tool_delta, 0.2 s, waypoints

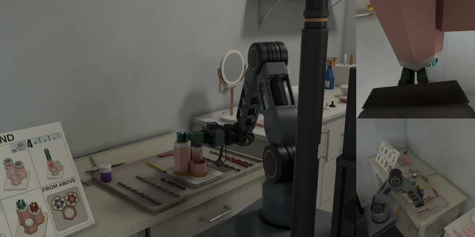R 40 403 1306, -98 0 -20, 20 0 -98, 9. Base. Camera 537, -1 25 97, 100 2 0

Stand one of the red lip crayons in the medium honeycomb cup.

R504500500500500500498 B500500500
